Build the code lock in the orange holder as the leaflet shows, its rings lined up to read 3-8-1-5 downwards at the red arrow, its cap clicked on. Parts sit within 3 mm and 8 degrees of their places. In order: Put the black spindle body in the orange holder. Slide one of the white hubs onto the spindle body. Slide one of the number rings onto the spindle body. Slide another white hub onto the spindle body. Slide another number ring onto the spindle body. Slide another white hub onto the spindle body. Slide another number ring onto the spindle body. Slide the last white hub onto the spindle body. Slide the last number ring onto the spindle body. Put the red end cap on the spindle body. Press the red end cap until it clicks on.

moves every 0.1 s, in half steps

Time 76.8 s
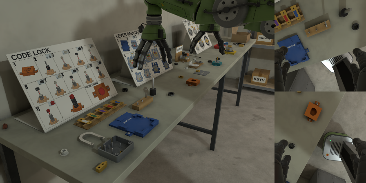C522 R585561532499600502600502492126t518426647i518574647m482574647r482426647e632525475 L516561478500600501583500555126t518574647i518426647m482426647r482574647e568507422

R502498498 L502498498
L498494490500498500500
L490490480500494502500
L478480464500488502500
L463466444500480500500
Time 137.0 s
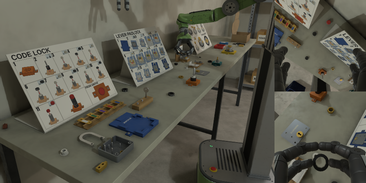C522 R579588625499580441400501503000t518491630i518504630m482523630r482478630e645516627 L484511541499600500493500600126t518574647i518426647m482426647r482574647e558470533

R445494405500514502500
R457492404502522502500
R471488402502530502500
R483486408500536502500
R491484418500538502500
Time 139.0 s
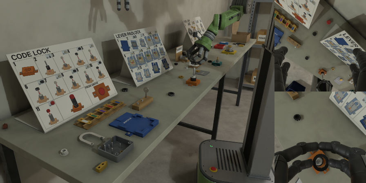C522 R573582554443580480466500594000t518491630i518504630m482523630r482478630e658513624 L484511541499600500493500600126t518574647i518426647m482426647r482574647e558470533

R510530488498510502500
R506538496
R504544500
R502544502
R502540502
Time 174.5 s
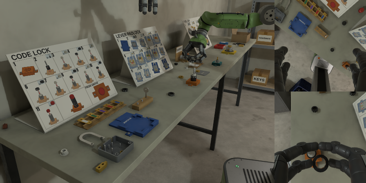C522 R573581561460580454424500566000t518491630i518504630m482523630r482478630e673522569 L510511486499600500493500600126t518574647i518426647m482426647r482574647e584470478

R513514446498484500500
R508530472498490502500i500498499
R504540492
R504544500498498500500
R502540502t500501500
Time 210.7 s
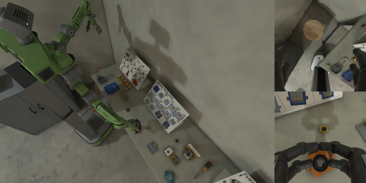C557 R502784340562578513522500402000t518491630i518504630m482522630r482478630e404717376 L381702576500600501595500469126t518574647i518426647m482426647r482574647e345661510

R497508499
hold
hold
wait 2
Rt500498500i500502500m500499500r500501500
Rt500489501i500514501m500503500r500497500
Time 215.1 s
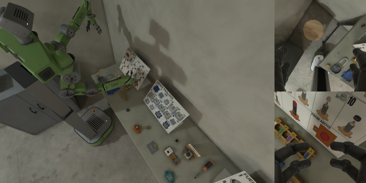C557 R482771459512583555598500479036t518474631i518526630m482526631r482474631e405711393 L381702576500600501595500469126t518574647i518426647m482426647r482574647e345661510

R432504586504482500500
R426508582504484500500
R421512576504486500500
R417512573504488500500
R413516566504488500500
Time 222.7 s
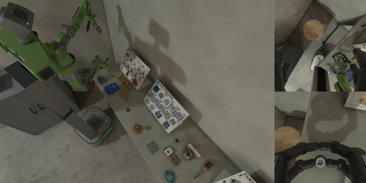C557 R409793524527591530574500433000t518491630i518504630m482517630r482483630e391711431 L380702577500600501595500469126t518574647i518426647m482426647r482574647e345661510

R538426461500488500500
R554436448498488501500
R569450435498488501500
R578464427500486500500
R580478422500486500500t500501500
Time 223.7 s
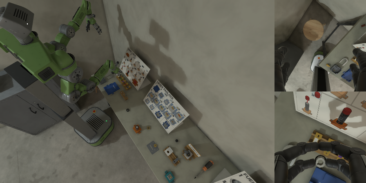C557 R446777489518592536589501454000t518491630i518504630m482517630r482483630e397711399 L380702577500600501595500469126t518574647i518426647m482426647r482574647e345661510

R579506418499486498500
R575508415499486498500
R575508413497486499500
R571508410497486499500
R566506408499486498500
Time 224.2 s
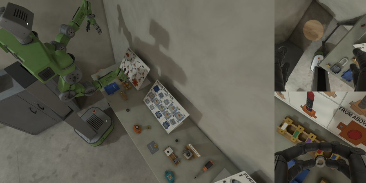C557 R466779467513592538594501466000t518491630i518504630m482517630r482483630e399712394 L380702577500600501595500469126t518574647i518426647m482426647r482574647e345661510

R560504404500486500500
R554502400499486498500
R542502396497486499500
R527500392497488499500
R517496389498488501500
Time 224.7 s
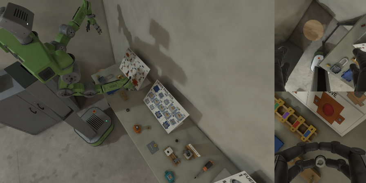C557 R479780440509591539598500478000t518491630i518504630m482517630r482483630e401712390 L381702576500600501595500469126t518574647i518426647m482426647r482574647e345661510

R510494388500486500500
R510492388500486500500
R512492387497486499500
R516492387497486499500
R519490388498486501500
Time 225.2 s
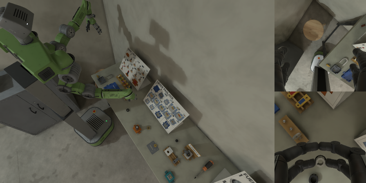C557 R483778410504591541600500491000t518491630i518504630m482517630r482483630e404711386 L380702576500600501595500469126t518574647i518426647m482426647r482574647e345661510

R519490388498486501500
R519488388498486501500
R521488388498486501500
R524488389496486502500
R524488389496486502500
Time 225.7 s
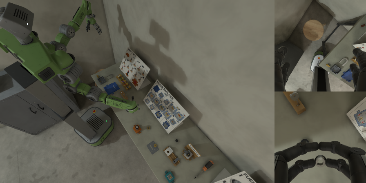C557 R489775380498591541600500504000t518491630i518504630m482517630r482483630e417709378 L381702576500600501595500469126t518574647i518426647m482426647r482574647e345661510

R522488390498486501500
R522490390497486499500
R521494392497488499500
R521500398498488501500
R518506417498490501500
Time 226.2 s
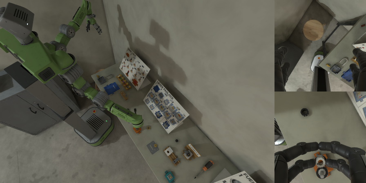C557 R495774351493591541599500517000t518491630i518504630m482517630r482483630e433703363 L381702576500600501595500469126t518574647i518426647m482426647r482574647e345661510

R512510445497492499500
R504514472
R498512490e506514498 Le501498502
R497508499497500499500
hold
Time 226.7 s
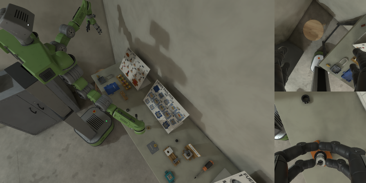C557 R497777343491591540598500521000t518491630i518504630m482517630r482483630e438704358 L381702576500600501595500469126t518574647i518426647m482426647r482574647e345661510

hold
hold
hold
hold
hold
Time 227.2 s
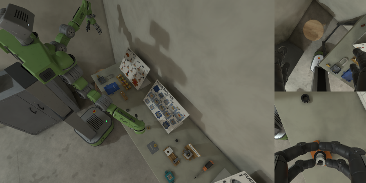C557 R497778343491591540598500521000t518491630i518504630m482517630r482483630e438704358 L381702576500600501595500469126t518574647i518426647m482426647r482574647e345661510

R494498502
hold
R496498502
hold
hold
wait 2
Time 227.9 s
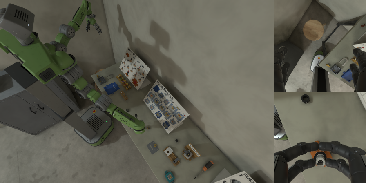C557 R497777344491591540598500521000t518491630i518504630m482517630r482483630e437704358 L381702576500600501595500469126t518574647i518426647m482426647r482574647e345661510

R497500499
R497502499
R497502497
R497504497
R497504499
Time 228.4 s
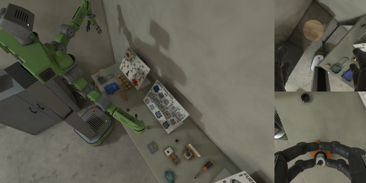C557 R496779343491591540598500521000t518491630i518504630m482517630r482483630e437704358 L381702576500600501595500469126t518574647i518426647m482426647r482574647e345661510

R498504501
R498504501
R498504501
R498508501
R498512501
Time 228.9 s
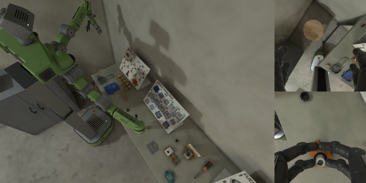C557 R497781344491591540598500521000t518491630i518504630m482517630r482483630e438705358 L381702576500600501595500469126t518574647i518426647m482426647r482574647e345661510

R497514499
R497512499
R496510500
R497508499
R497504499
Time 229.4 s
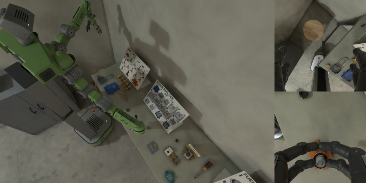C557 R497784344491591540598500521000t518491630i518504630m482517630r482483630e438706357 L381702576500600501595500469126t518574647i518426647m482426647r482574647e345661510

hold
hold
hold
Rt500499500i500502499m500499499r500501499
Rt500492501i500511501m500503500r500498500
Rt500487502i500517500m500505500r500495500
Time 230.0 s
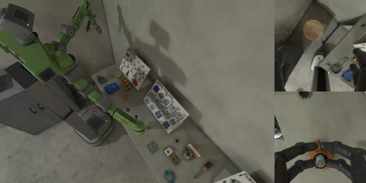C557 R497784343491591540598500521008t518486631i518510630m482518630r482482630e438706357 L381702576500600501595500469126t518574647i518426647m482426647r482574647e345661510

Rt500488500i500516500m500506500r500494500
Rt500493500i500510500m500505501
Rt500498499
Rm500501500
hold
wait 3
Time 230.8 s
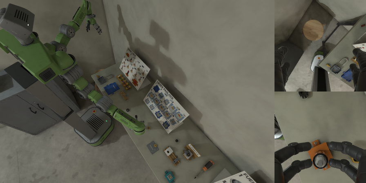C557 R497784344491591540598500521030t518477630i518523630m482523630r482477630e438706357 L381702576500600501595500469126t518574647i518426647m482426647r482574647e345661510

R498488501t500495500i500505500m500505500r500495500
R498476501t500492500i500508500m500508500r500492500
R496466502
R494462502503502501500
R496470512507508501500m500501500r500499500
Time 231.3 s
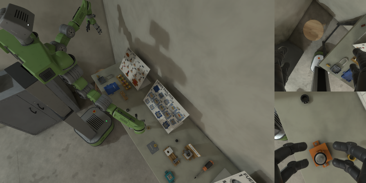C557 R496777344492591541598500519045t518469630i518530631m482531631r482469630e437704358 L381702576500600501595500469126t518574647i518426647m482426647r482574647e345661510

R493486525510516503500
R491504541513524501500
R487518553520528501500
R487526557522530500500
R488528555522532500500
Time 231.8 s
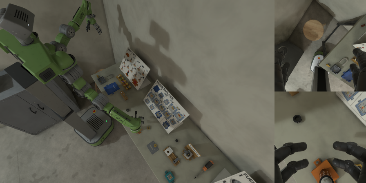C557 R495781357502584554600500495046t518469630i518531631m482531631r482469630e431707362 L381702576500600501595500469126t518574647i518426647m482426647r482574647e345661510

R488528550521530498500
R490524543518526497500
R491518532512518497500
R492512518508512499500
R497504508
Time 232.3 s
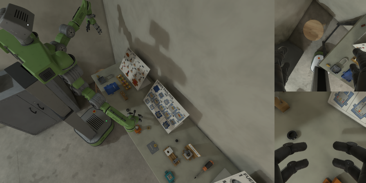C557 R493786366514577563597501477046t518469630i518531631m482531631r482469630e423712366 L381702576500600501595500469126t518574647i518426647m482426647r482574647e345661510

hold
hold
R497498499
R496500500
R492514506
R487526510
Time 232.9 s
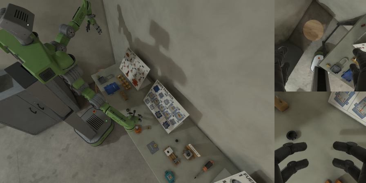C557 R492788367514577563597501477046t518469630i518531631m482531631r482469630e423713366 L381702576500600501595500469126t518574647i518426647m482426647r482574647e345661510

R488520507
hold
hold
R494498502499496498500
R492498506499490498500
R487496512500480500500
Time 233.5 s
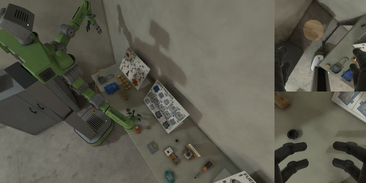C557 R491790368513577563598500481046t518469630i518531631m482531631r482469630e422714367 L381702576500600501595500469126t518574647i518426647m482426647r482574647e345661510

R483494518500472500500
R480494521500466500500
R480494521500462500500
R479496522498462501500
R479496522498462501500
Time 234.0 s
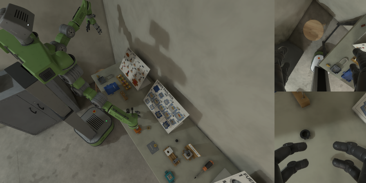C557 R486789373495577564600500508046t518469630i518531631m482531631r482469630e427712367 L381702576500600501595500469126t518574647i518426647m482426647r482574647e345661510

R477494522500460500500
R479494522500460500500
R478496520500462500500
R478496520498462501500
R479498522498462501500
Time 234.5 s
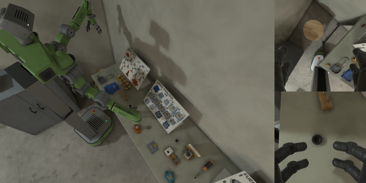C557 R480788379471578556589500546046t518469630i518531631m482531631r482469630e431710370 L381702576500600501595500469126t518574647i518426647m482426647r482574647e345661510

R480498521500462500500
R478498520500462500500
R478500520499460498500
R478502520499460498500
R480502519500462500500
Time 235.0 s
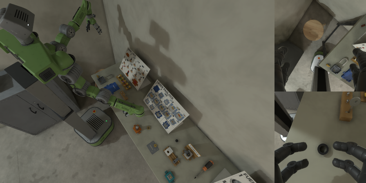C557 R474789384454579541567500575046t518469630i518531631m482531631r482469630e434710376 L381702576500600501595500469126t518574647i518426647m482426647r482574647e345661510

R481504517500462500500
R481508517499462498500
R483512516499462498500
R484516513500462500500
R490520506500466500500
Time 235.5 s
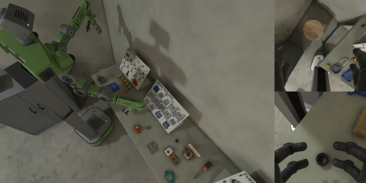C557 R469792388443579522536500593046t518469630i518531631m482531631r482469630e434712382 L381702576500600501595500469126t518574647i518426647m482426647r482574647e345661510

R494522502499472498500
R496522500499484498500
R496518500
R496510500
hold
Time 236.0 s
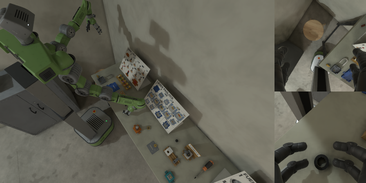C557 R469797388440579514524500597046t518469630i518531631m482531631r482469630e436715384 L381702576500600501595500469126t518574647i518426647m482426647r482574647e345661510

R499498498
hold
R498500501t500504500i500497500m500497500r500503500
R498506501t500506500i500495500m500495500r500505500
R499512503t500506500i500495500m500495500
R499514503i500495500m500495500r500505500
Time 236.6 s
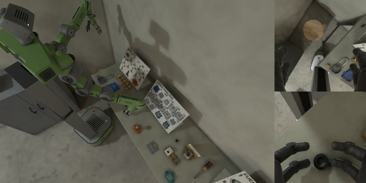C557 R469799388441579514524500597036t518475630i518527630m482527630r482473630e436716384 L381702576500600501595500469126t518574647i518426647m482426647r482574647e345661510

R498512501t500502500i500495500m500495500r500505500
R498508501i500495500m500495500r500505500
Rt500502500i500495500m500495500r500505500
Rt500503500i500495500m500495500r500505500
Rt500503500i500495500m500501500r500499500
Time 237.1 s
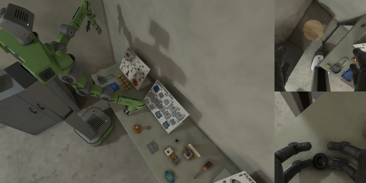C557 R469800389441580514524500597026t518478631i518519630m482522630r482478630e437717384 L380702576500600501595500469126t518574647i518426647m482426647r482574647e345661510

Rt500503500i500495500m500501500r500499500
Rt500503500i500495500
Rt500504500i500495500
Ri500495500
Rt500503500i500495500
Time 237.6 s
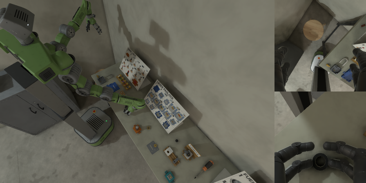C557 R469800389441580514524500597013t518483631i518512631m482522630r482478630e437717384 L381702576500600501595500469126t518574647i518426647m482426647r482574647e345661510

Rt500503500i500495500
Rt500503500i500495500
Rt500503500i500495500
Rt500503500
Rt500503500
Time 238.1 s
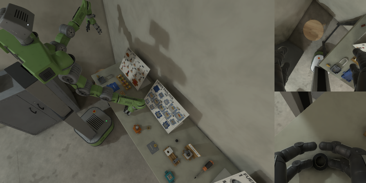C557 R469800389441580514524500597001t518488631i518505631m482522630r482478630e437717384 L381702576500600501595500469126t518574647i518426647m482426647r482574647e345661510

Rt500503500
Rt500503500
Rt500503500
Rt500503500
Rt500503500
Rt500503500
Rt500504499
Rt500500498i500497498m500499500r500501500
Rt500500498i500495498m500497500r500503500
Rt500500498
Ri500496498
R497498499i500497498
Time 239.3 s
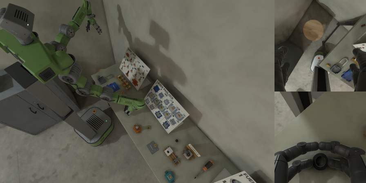C557 R469800389441580514524500597000t518491631i518504631m482522630r482478630e437717384 L381702576500600501595500469126t518574647i518426647m482426647r482574647e345661510

R496490500
R496480500501508502500
R498470501500518500500
R500466500500528500500
R498466501500536500500e481496486 Le501498502
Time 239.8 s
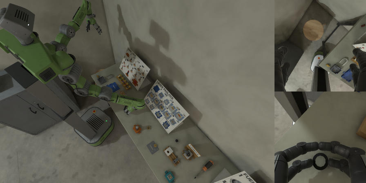C557 R469796389443580519532500595000t518491631i518504630m482522630r482478630e434714382 L381702576500600501595501469126t518574647i518426647m482426647r482574647e345661510

R501468502501538502500e479496487
R502468499501538502500
R504468498500538500500
R504470498500540500500t500501499i500498498
R506468498502540499500
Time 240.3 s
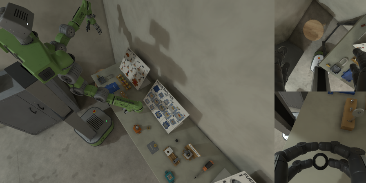C557 R471787390455580540566501575000t518491630i518504630m482522631r482478630e428711379 L381702576500600501595500469126t518574647i518426647m482426647r482574647e345660510

R507468497503538501500
R508470494501538502500i500498499
R511472491500538500500
R513474488500538500500
R514474488502538499500
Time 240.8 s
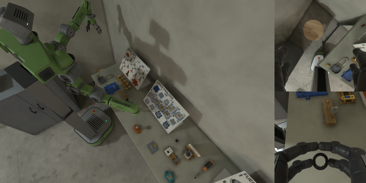C557 R475779389471580553588500547000t518491630i518504630m482522631r482478630e422708377 L381702576500600501595500469126t518574647i518426647m482426647r482574647e345660510

R517478484502538499500
R518480482500538500500
R520484481500538500500
R521488478500538500500
R521492478500538500500e482510499 Le501498502
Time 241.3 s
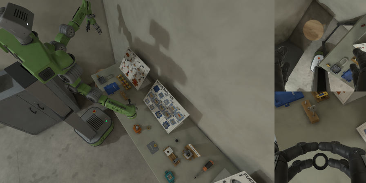C557 R480775385490579560599500516000t518491630i518504630m482522631r482478630e417707376 L381702576500600501595500469126t518574647i518426647m482426647r482574647e345660510

R523494478500538500500
R521498478500540500500
R522498476500540500500
R522500476499538498500
R522502476499538498500
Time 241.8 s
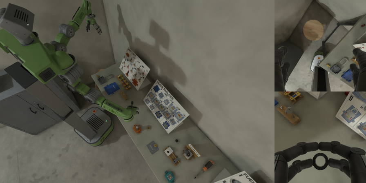C557 R488774378514579559597501477000t518491630i518504630m482522631r482478630e413709375 L381702576500600501595500469126t518574647i518426647m482426647r482574647e345660510

R522502476500538500500
R522502474500540500500
R522502474499540498500
R521502476499538498500
R520500475499538498500t500502499i500497499
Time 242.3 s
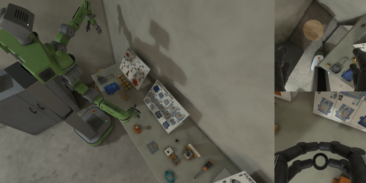C557 R495775372532579552585501447000t518491630i518504630m482522631r482478630e408710377 L381702576500600501595500469126t518574647i518426647m482426647r482574647e345660510

R521498472499540498500
R521498472500540500500
R521498472500538500500i500498499
R519498473499538498500t500501499
R519498473499540498500
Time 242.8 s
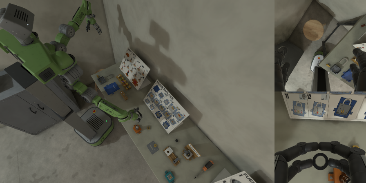C557 R502775364549579536558501418000t518491630i518504630m482522631r482478630e405711379 L381702576500600501595500469126t518574647i518426647m482426647r482574647e345660510

R519496473499540498500
R519494473500538500500
R516494472498538501500
R516492472497540499500
R514490471499540498500
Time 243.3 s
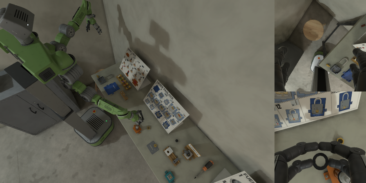C557 R508774356559579515525500403000t518491630i518504630m482522631r482478630e403711380 L381702576500600501595500469126t518574647i518426647m482426647r482574647e345660510

R514490471500538500500
R514486471500538500500
R512486471499538498500t500502499
R508486471500540500500
R504486468498540501500
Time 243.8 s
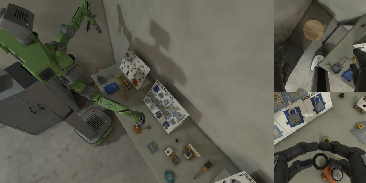C557 R512771347560579494489501401000t518491630i518504630m482522631r482478630e403710381 L381702576500600501595500469126t518574647i518426647m482426647r482574647e345660510

R500486468498538501500
R494488470499538498500
R484492472500540500500
R476496478500540500500
R469500482498540501500
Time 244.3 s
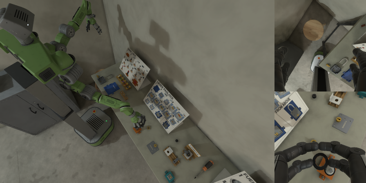C557 R510769340555579475458501409000t518491630i518504630m482522631r482478630e403708382 L381702576500600501595500469126t518574647i518426647m482426647r482574647e345660510

R468502485498538501500
R469508487500538500500r500502499
R469512489500540500500
R475518491500540500500
R482524492500538500500
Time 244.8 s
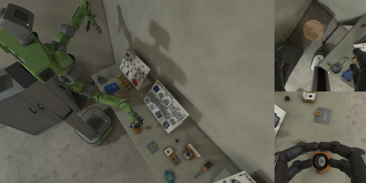C557 R501771336541579455426500433000t518491630i518504630m482522631r482478630e402709384 L380702576500600501595500469126t518574647i518426647m482426647r482574647e345660510

R489530494500528500500
R495534498500516500500
R496528500500508500500t500501499
R497518499
R497510499
